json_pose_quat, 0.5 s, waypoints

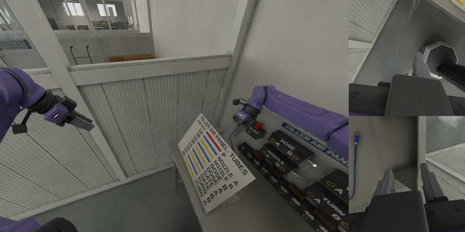R 580 -140 290, -25 34 -91, -59 69 42, 47. L 367 426 403, 38 -27 -88, -57 -82 0, 25. Base. Head 15 38. Camera 134 23 703, 76 21 -62, 26 -97 0
{"right": {"position": [0.580, -0.140, 0.290], "rotation": [0.060, 0.334, -0.918, -0.205], "gripper": 0.047}, "left": {"position": [0.367, 0.426, 0.403], "rotation": [0.073, 0.926, -0.289, 0.229], "gripper": 0.025}, "base": [0.000, 0.000, 0.000], "head": [0.264, 0.664]}

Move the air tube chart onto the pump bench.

{"right": {"position": [0.573, -0.089, 0.238], "rotation": [0.073, 0.273, -0.927, -0.248]}, "left": {"position": [0.366, 0.425, 0.404]}}
